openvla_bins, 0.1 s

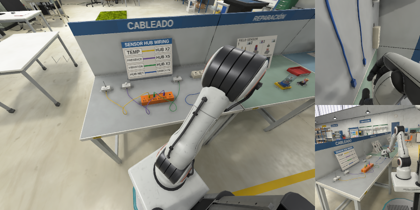R 524 -79 853, 78 23 58, -25 -74 62, 12, tips 24 43 155, 24 91 157, 9 61 105, -14 57 94, -30 55 85. Base. Camera 659, 0 -64 -77

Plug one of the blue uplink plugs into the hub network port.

128 133 134 128 127 127 22 128 128 128 128 128 128 128 128 128 128 128 128 128 128 128 128 128 128
